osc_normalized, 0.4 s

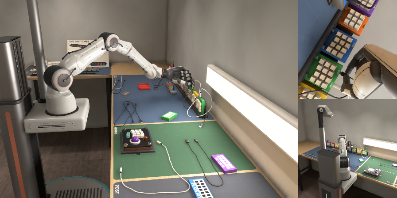R 866 320 131, 72 -67 -19, 68 73 -3, 0, tips 25 52 156, 26 77 157, 10 64 89, -15 62 79, -32 60 72. Base. Camera 350 -1356 659, 12 93 -35, 99 -13 1

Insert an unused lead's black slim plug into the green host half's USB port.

[-0.001, -0.006, -0.022, 0.021, -0.015, -0.025, 0.99, -0.013, -0.010, 0.020, 0.003, -0.012, -0.030, 0.000, 0.000, 0.000, 0.000, 0.000, 0.000, 0.000, 0.000, 0.000, 0.000, 0.000, 0.000]
